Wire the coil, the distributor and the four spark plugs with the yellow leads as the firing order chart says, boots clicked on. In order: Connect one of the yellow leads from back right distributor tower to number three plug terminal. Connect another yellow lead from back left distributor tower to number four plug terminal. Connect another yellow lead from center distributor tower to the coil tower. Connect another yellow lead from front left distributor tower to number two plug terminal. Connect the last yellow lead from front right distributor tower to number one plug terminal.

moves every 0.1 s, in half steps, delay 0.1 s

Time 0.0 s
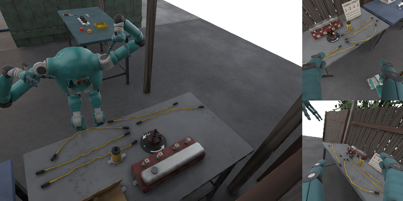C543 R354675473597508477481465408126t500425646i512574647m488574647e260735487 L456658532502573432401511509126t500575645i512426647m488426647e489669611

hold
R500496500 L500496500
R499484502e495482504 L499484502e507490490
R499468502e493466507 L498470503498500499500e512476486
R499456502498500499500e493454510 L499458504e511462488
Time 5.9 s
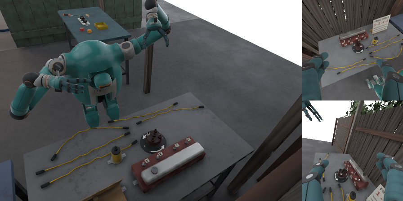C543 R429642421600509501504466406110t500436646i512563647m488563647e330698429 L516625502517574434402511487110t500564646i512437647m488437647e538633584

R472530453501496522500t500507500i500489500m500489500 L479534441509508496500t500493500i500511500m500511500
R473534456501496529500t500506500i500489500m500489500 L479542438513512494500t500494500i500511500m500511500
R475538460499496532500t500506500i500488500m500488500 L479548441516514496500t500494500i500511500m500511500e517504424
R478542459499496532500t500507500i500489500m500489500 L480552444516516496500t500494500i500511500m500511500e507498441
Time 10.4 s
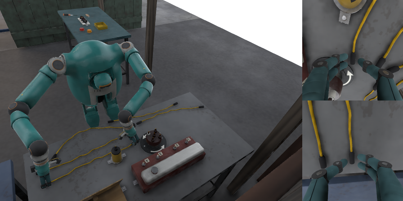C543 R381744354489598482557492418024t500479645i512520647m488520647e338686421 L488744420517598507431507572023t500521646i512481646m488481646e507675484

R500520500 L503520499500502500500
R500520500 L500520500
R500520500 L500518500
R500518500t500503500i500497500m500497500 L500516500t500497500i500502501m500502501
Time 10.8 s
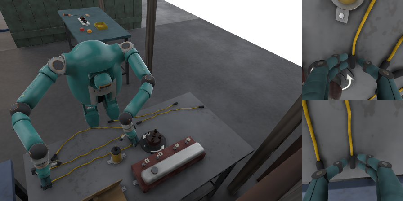C543 R381748354490598484556493418024t500479645i512520647m488520647e339688421 L488748420517598507432507573023t500521646i512481646m488481646e507677484

R500514500t500507498i500495499m500495499 L500514500t500493498i500504499m500504499
R500512500t500516494i500488496m500488496 L498510499t500497500i500502500m500502500
Rt500523490i500482493m500482493 L500510500t500492497i500506498m500506498
Rt500496502i500502501m500502501 Lt500487494i500511496m500511496
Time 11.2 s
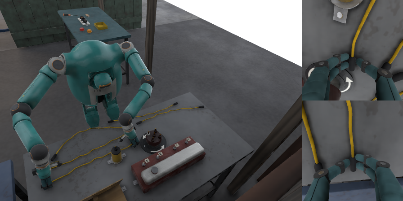C543 R381750354490598484556492418010t500487643i512514645m488514645e340689421 L488750421517598507432507573016t500517645i512483646m488483646e506679484

Rt500493503i500504502m500503502 Lt500486494i500511496m500511496
Rt500498501i500501501m500500501 Lt500491497i500508498m500509497
Rt500511496i500491497m500489496 Lt500483492i500514495m500515494
Rt500521490i500483493m500481492 L500506500t500479489i500518493m500519492
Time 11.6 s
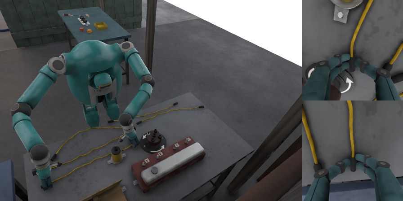C543 R381750354490598484556492418012t500486644i512515646m488515647e340689421 L488750420517598506432507573010t500513643i512486645m488486645e506679484

Rt500524487i500480491m500480490 Lt500478488i500519492m500520491
Rt500523487i500480491m500480490 Lt500478488
Rm500480491
Ri500481492
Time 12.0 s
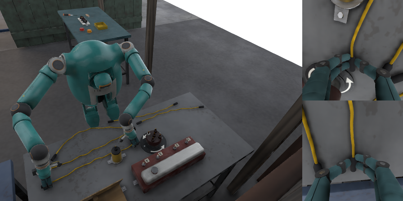C543 R381750354490598484556492418008t500489643i512513645m488514646e340689421 L488751420517598506432508573008t500512643i512487645m488486645e506679484

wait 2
R502496501 L500492500
R506484506503500499500 L502478501499500502500
R520462517505502491500e497494501 L504454500493500508500t500480490i500517493m500517493
R535446528511506481500 L506442501485502517500t500485493i500512495m500513495
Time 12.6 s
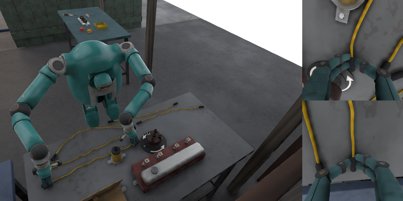C543 R383746356492599486555492417008t500489643i512513645m488514646e339688421 L488746420515599504431507572008t500512643i512487645m488486645e510676486

R544444536517512471500 L510446503477502526500
R549448539523516462500 L511460504472502532500t500484493i500513495m500514495
R552452542524518460500 L512464503468502534500t500481490i500516493m500517493
R555452544522518459500 L512464503468502534500t500478488i500518492m500519491
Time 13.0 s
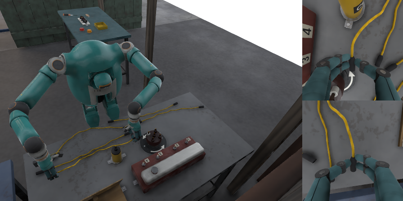C543 R394735365517599500544492410008t500489643i512513645m488514646e337687422 L490735420493598484431507572008t500512643i512487645m488486646e525675498

R559454549518516457500 L514468504469500533500t500477487i500519491m500520491
R564454550517514456500 L515470502469500533500
R564456552516512458500e485532517 L515474502469500533500t500479489i500517493m500518492
R567458552516512458500e489540519 L516476500469500533500t500478488i500518492m500519491
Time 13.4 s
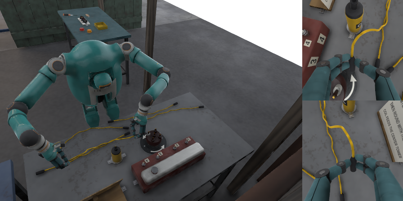C543 R407725374543590507533492406008t500489643i512513645m488514646e334690424 L492729420473590464430507571008t500512643i512487645m488486645e534678509

R569462553514510457500e491544523 L516478500469502533500t500481490i500516493m500517493
R570460554512510456500 L518478501468502530500t500483492i500514494m500515494
R570462554511510458500 L518480501468500530500t500485493i500513495m500514495
R570468554509512457500 L518484501467500532500
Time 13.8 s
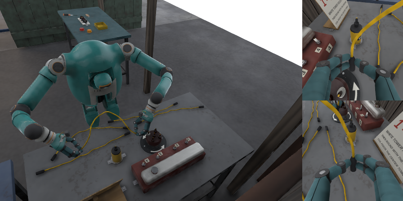C543 R424715387572569511521493403008t500489643i512513645m488514646e332701430 L496723420453568443428508569008t500512643i512487645m488486646e540688526

R573468550509512454500 L519484500466500533500t500484493
R571470549507512453500 L520486498467500532500
R572474547506514455500 L520488498465500531500t500482491i500514494m500515493
R570478546503518455500e531578553 L520488498465500531500t500483492m500515494
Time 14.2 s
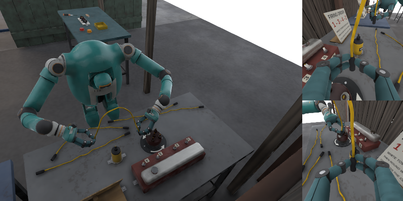C543 R440708398591540505509493401008t500489643i512513645m488514646e334715438 L500719419440539430426508567008t500512644i512487645m488486646e538702535

R577478546502520457500e542578555 L523488497467500527500i500514495
R586478547501520463500e554566546 L525486497472498523500
R599478545499514478500e571544521 L530484497482496515500
R611484541500510493500e590526502 L534484497494494506500
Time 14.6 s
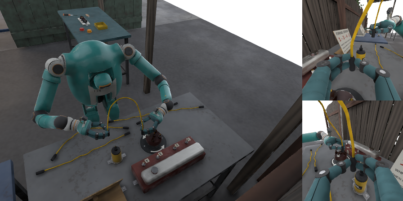C543 R459702407598516493494493400008t500489643i512513645m488514646e346728447 L505715419437514424424508564008t500512644i512487646m488486646e531713537

R618496524499512497500e605518500 L538484495499494502500
R617514502500516500500e610518510 L540490496500492500500
R611530478500522500500e612516520 L535498495500492500500
R605538460500524500500e607510524 L531500495500492500500
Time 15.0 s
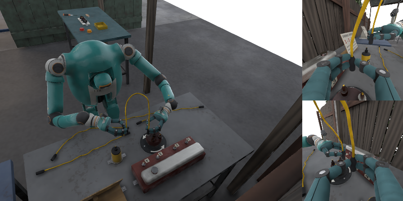C543 R484704408597515481482493402008t500489643i512513645m488514646e369732448 L513713418441513420421508560008t500512644i512487646m488486646e532711537

R600546450501522503500 L524504495500494500500
R598548442501520503500 L520508498501496498500
R598544442499514502500 L512510500
R596538445499508502500 L507512500500498500500
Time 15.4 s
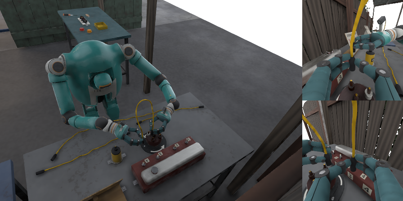C543 R506713397594515469470493405008t500489643i512513645m488514646e389728450 L518714417443514419419508558008t500512644i512487646m488486646e532711537

R583530454 L504510498
R568522464 L503508499
R547516477
R528510484500502500500 L500504500
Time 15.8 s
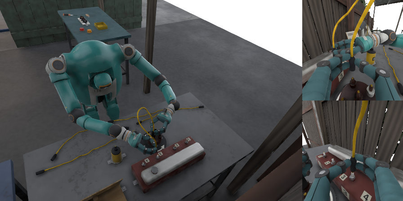C543 R521717390593515468468493405008t500489643i512513645m488514646e401718444 L518716417444514418418508557008t500512644i512487646m488486646e532712537

R512506491
hold
hold
hold
hold
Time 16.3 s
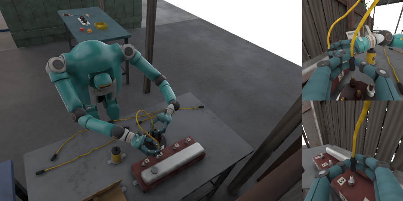C543 R523718389593515467468493406008t500489643i512513645m488514646e403716444 L518716417444514418418508557008t500512644i512487646m488486646e532712537

R497504501 L499504502500498500500
R499506502501500503500 L501508503501496498500
R499508502 L501510503503494499500
R501508503502500501500 L501510503503494499500
